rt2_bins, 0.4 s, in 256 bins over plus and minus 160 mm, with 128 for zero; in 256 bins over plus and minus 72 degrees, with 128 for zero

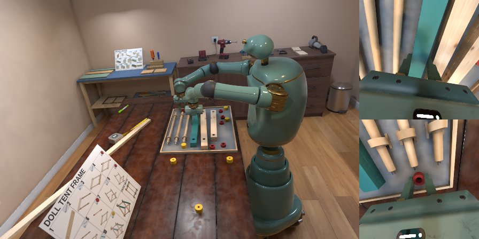R 591 -268 23, 0 -1 -100, 100 0 0, 27. L 484 -34 42, 0 0 -100, -100 1 0, 37. Base. Camera 351 1331 825, 15 -87 -48, -99 -10 -12

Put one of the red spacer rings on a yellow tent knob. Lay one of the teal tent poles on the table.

0 128 129 155 128 128 128 252 128 129 154 128 128 129 193 128 128 128
